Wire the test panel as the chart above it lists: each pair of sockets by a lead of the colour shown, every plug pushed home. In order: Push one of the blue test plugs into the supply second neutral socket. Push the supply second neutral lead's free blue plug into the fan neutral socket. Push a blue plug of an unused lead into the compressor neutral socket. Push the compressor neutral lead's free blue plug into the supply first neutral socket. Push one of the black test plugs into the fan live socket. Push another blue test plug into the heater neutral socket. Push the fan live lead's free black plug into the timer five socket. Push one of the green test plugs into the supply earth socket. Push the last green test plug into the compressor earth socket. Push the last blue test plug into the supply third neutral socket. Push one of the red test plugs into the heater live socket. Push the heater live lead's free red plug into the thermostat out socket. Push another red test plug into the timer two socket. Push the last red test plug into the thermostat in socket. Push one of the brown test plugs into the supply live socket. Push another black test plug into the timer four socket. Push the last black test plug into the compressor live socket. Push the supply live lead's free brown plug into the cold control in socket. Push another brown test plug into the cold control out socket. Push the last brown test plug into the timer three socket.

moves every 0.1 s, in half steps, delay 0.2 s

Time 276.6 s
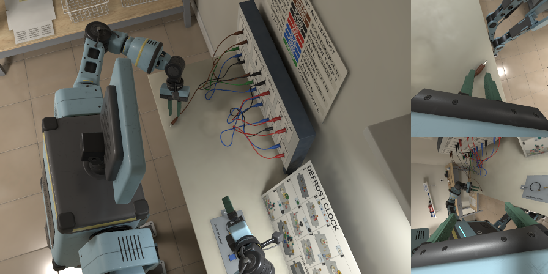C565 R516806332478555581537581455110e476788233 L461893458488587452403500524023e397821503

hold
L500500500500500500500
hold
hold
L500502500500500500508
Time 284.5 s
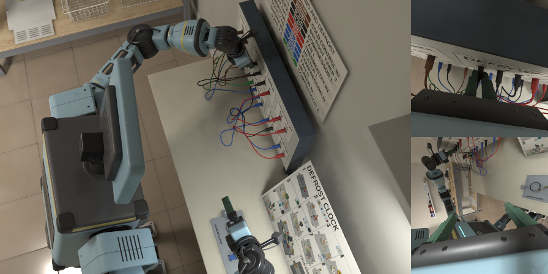C565 R516805332478555581537581455110e476788233 L539838483545588514529500404011e441809490

L503502500500500500500
hold
hold
hold
L500500500
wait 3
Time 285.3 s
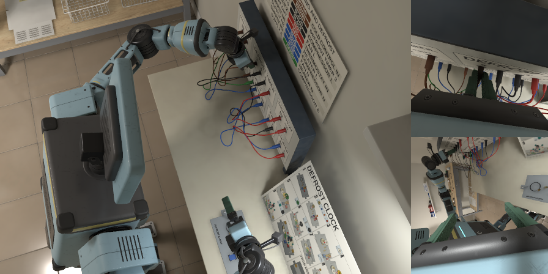C565 R516806332478555581537581455110e476788233 L539838483545588514529500404011e441809490

L500500500500500500512
hold
hold
hold
hold
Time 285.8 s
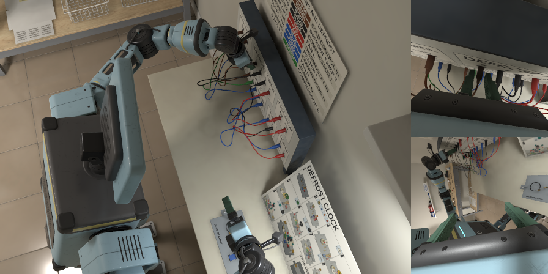C565 R516805332478555581537581455110e476788233 L539838483545588514529500404023e441809490

L496498498500500497500
L489492496
L474482492500500497500
L458474487
L444470485
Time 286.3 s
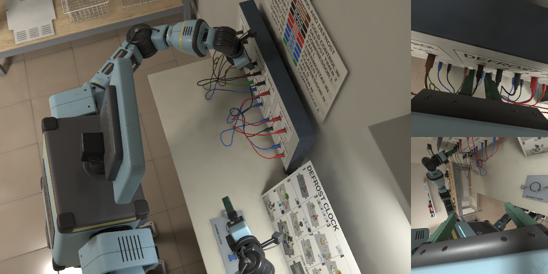C565 R516806332478555581537581455110e476788233 L537837482547587514529500404023e438809492

L432466483
L426466481
L422464479
L422466479e446484521
